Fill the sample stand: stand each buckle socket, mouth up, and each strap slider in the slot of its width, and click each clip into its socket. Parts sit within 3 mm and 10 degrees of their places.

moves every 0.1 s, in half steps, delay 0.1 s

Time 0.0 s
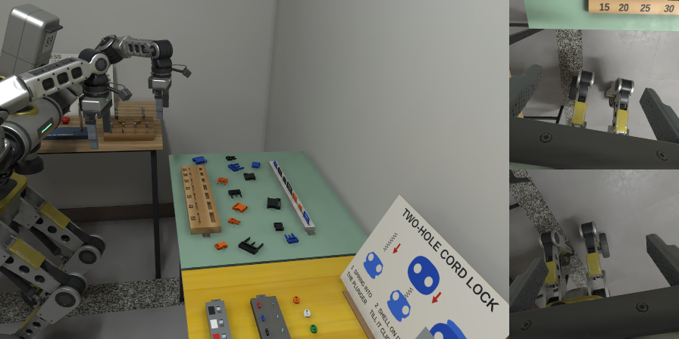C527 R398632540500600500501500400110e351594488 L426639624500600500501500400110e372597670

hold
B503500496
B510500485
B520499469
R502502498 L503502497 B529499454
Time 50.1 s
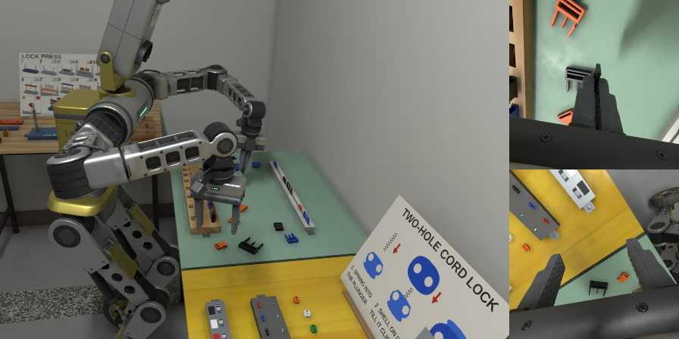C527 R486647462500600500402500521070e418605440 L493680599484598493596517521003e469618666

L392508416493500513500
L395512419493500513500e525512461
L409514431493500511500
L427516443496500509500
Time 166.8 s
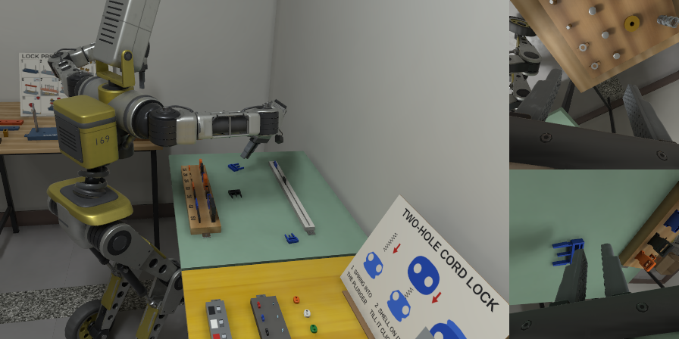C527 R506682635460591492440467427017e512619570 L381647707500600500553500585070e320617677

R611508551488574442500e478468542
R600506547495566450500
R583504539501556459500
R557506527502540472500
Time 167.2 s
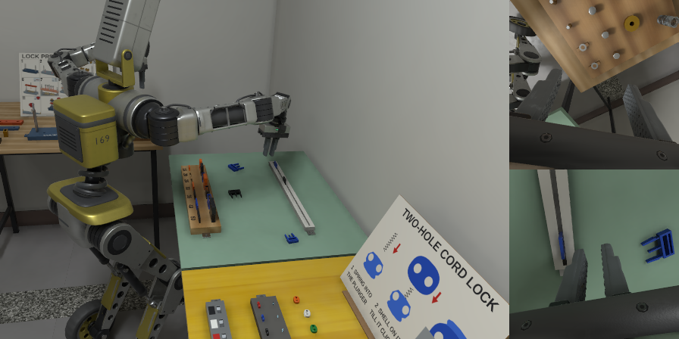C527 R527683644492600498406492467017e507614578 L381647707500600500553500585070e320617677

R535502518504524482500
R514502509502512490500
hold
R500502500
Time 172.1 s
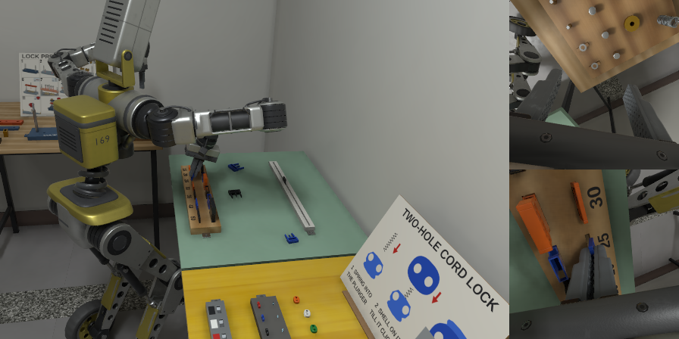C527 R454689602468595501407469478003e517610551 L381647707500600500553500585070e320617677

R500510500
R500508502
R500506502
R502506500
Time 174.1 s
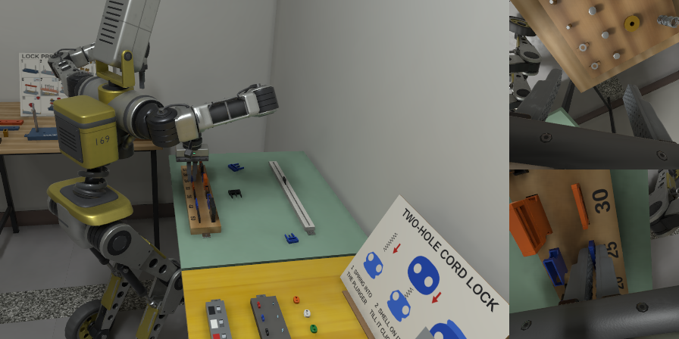C527 R454693601500600500402500479012e510605570 L381647707500600500553500585070e320617677

hold
R500490500
R500472500
R502452500e500464484
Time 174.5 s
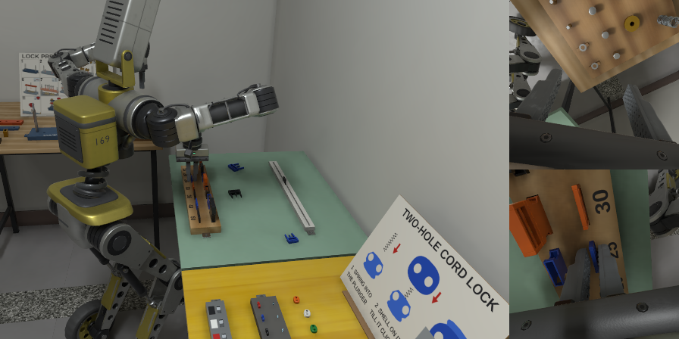C527 R454692601500600500402500479011e510604569 L381647707500600500553500585070e320617677

R504440499500502500500e499458475
R519448496502512500500e508466455
R541472491503526503500
R569488485507544504500
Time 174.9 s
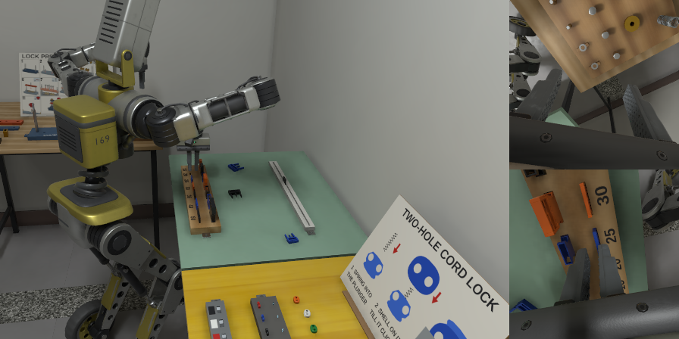C527 R457681601500600501401500484011e512597560 L381647707500600500553500585070e320617677

R597496479509562506500
R614496468510576508500
R619498461510582512500
R619498453509586514533
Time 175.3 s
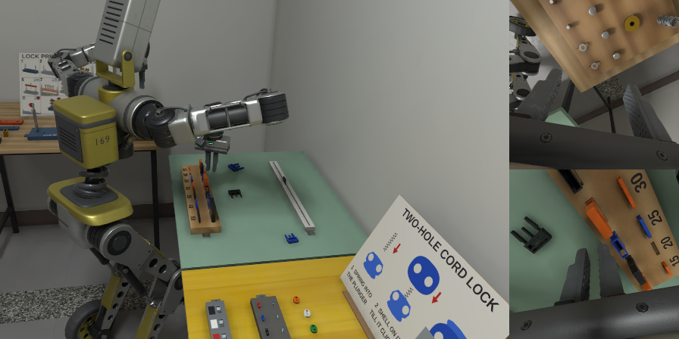C527 R478680595496600509405493531011e516604528 L381647707500600500553500585070e320617677

R617500446509588516500
R610502438508588518500
R604504431506586520500
R599504426505586522500
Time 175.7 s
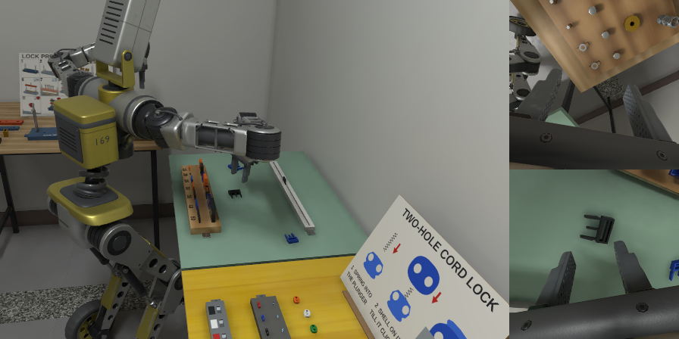C527 R501680583492598520444479580044e506617498 L381647707500600500553500585070e320617677

R594506420505586524500
R587508413504584528500
R581508405504582530500
R574510400503582531500e446532457
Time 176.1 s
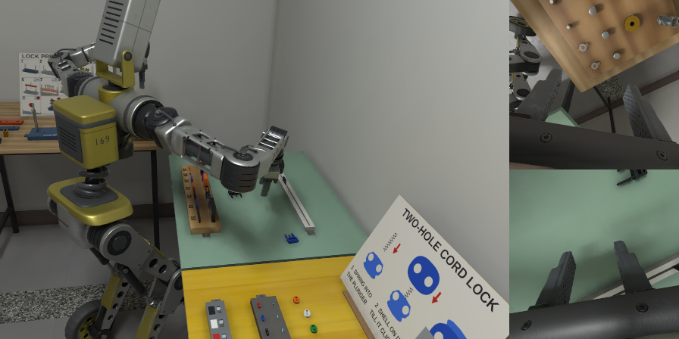C527 R521681565488595530507471595044e492626484 L381647707500600500553500585070e320617677

R569512394501582533500e456530470
R564514389500580537500e464524478
R557516382500578539500e473514484
R548516386500572537500e478506487
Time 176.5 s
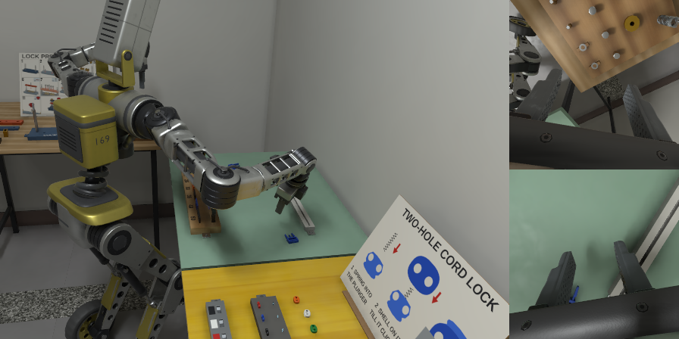C527 R535684542485591540566479573044e484631478 L381647707500600500553500585070e320617677

R539514398499562533500e489504493
R528510422499546524500
R518508449498530516500
R508504471498516510500
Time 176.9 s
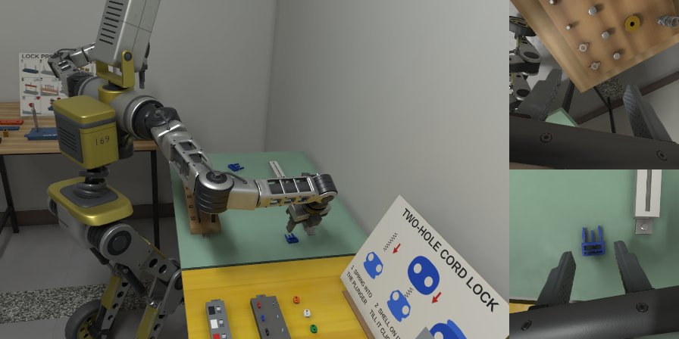C527 R542686523483587547592497539044e482631477 L381647707500600500553500585070e320617677

R503502488
hold
hold
R499506504
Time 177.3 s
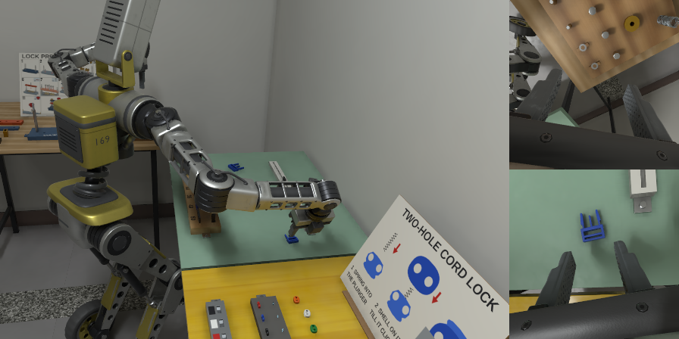C527 R543687520482586547594500535044e483631478 L381647707500600500553500585070e320617677

R498512508
R495524515
R491536521
R491542523500502500500e500508502
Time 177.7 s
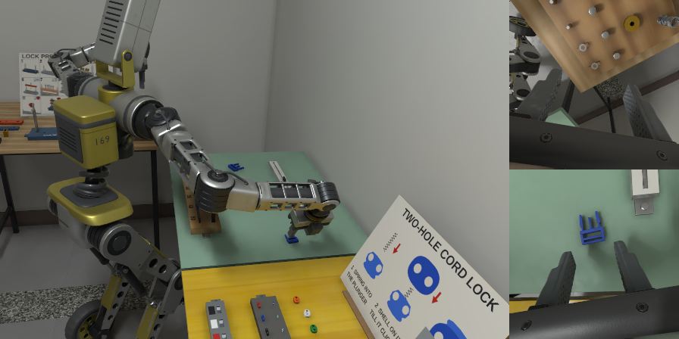C527 R542690522482587547594500535044e483631478 L381647707500600500553500585070e320617677

R491540523e500508502
R494530517e500504502
R496518509
R499508504
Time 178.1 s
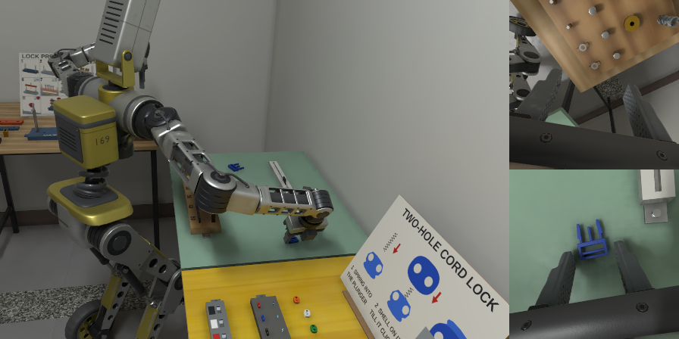C527 R540698526483587547594500534044e483632478 L381647707500600500553500585070e320617677

hold
hold
R500500500500500500460
R500500500500500500460
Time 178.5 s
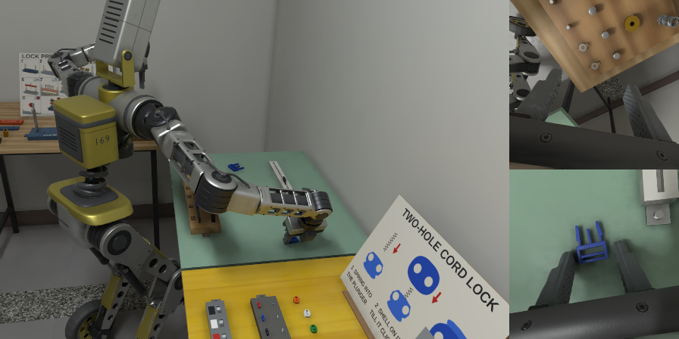C527 R540698527483587547594500534039e484632478 L381647707500600500553500585070e320617677

R500500500500500500461
hold
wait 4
R500486498
R501470496500498498500
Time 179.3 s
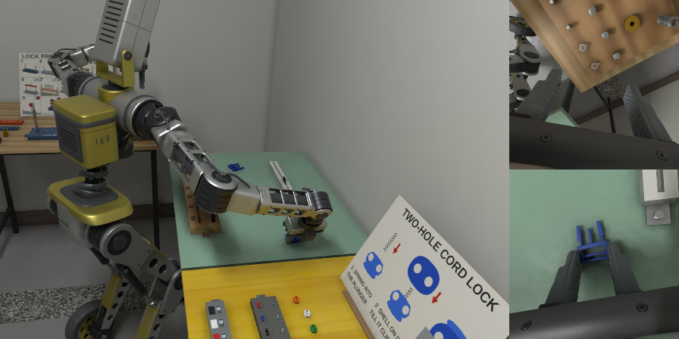C527 R540697526483587547594500534030e483632478 L381647707500600500553500585070e320617677

R498454498500494498500
R496448501501488496500
R485460513500474490500e493504496
R472476526503456484500e493504496
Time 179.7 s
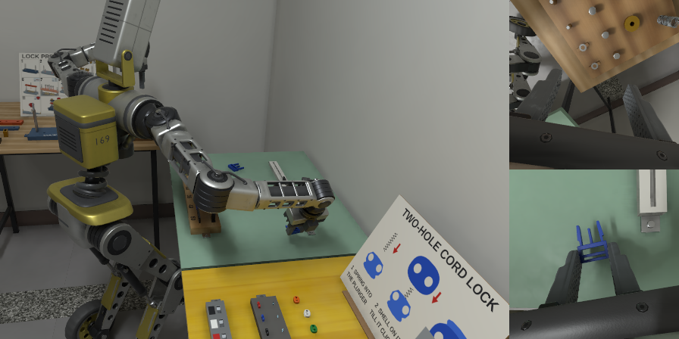C527 R539688527482587545590496544030e482632477 L381647707500600500553500585070e320617677

R458486540505436479500e498504500
R448490550508420475500e503504503
R442490557510412474500
R442490559512410474500
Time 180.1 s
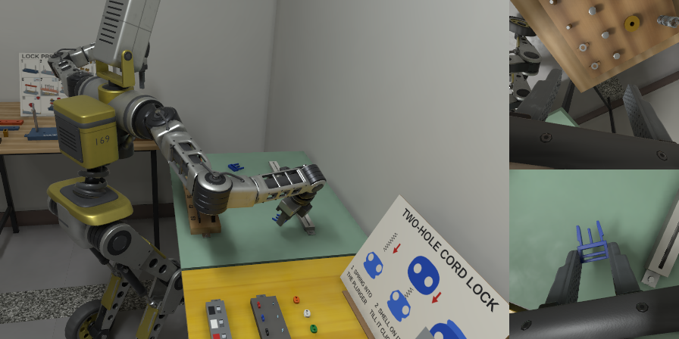C527 R529685537475589538552480583030e482632477 L381647707500600500553500585070e320617677

R440490558515408477500e518492510
R440490558517406481500e525494516
R440488558518406484500e531488519
R442488559522408484500e532486521
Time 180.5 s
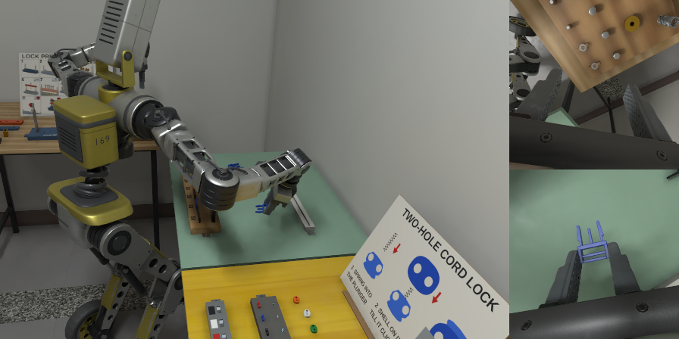C527 R516683550466590527484466593030e487630480 L381647707500600500553500585070e320617677

R442490557523408487500e539474527
R442488559525408489500
R440488558526408494500
R440488558530408496500
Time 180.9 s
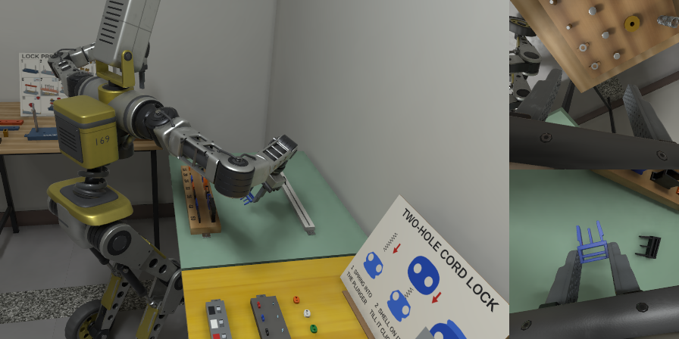C527 R503681562458589517428456554030e496624488 L381647707500600500553500585070e320617677

R440488556531408499500
R442488559533410499500
R442488559536410502500
R442488559538410504500
